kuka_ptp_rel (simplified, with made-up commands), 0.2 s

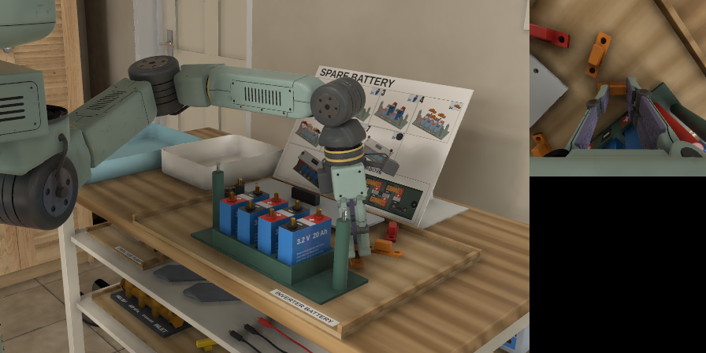R joints -30 104 85 107 81 82 -34, 686 -230 43, 12 -12 -99, -69 -72 0, 27. Torso joints 605. Base. Camera -85 -820 471, 65 69 -31, 73 -68 2

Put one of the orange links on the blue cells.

PTP_REL {A1 -0.34, A2 2.65, A3 -3.84, A4 -1.12, A5 -3.38, A6 3.13, A7 -1.17}
GRIP(15.3)
